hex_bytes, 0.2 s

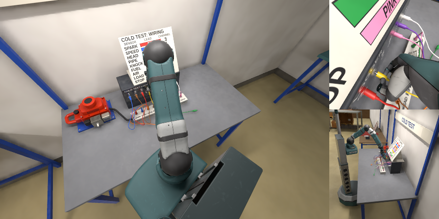R -122 733 683, -64 76 11, 74 57 36, 1, tips 18 35 106, 18 57 107, 7 45 63. Base. Head -46 54. Camera 849, 0 80 59, 100 0 0

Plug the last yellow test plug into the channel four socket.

81F7FA7F5800800800FFF800800800800800800800800800800800800800800
